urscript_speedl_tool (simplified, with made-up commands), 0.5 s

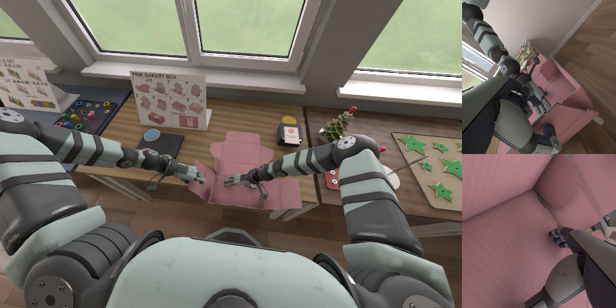R 45 736 265, -1 100 2, -99 -1 11, 81, tips 13 -31 89, 18 110 90, 2 112 90, -11 111 88. L -137 597 231, 27 96 -5, -96 28 9, 20, tips 14 -15 91, 14 -59 92, 6 -37 62, -8 -34 54. Base. Head 7 58. Camera 734, 0 85 53, 100 0 0

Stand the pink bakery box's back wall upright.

right: speedl(in_tool([0.000, 0.000, 0.000, 0.00, 0.00, 0.00]), a=5)
right: rq_move(0)
right: set_thumb([0.000, 0.000, 0.000])
right: set_index([0.000, 0.000, 0.000])
right: set_middle([0.000, 0.000, 0.000])
right: set_ring([0.000, 0.000, 0.000])
left: speedl(in_tool([0.002, 0.032, -0.069, -0.06, 0.01, 0.00]), a=5)
left: rq_move(192)
left: set_thumb([0.000, -0.002, 0.000])
left: set_index([0.000, 0.000, 0.000])
left: set_middle([0.000, 0.000, 0.000])
left: set_ring([0.000, 0.000, 0.000])
set_base([0.000, 0.000, 0.000])
set_head([0.00, 0.00])
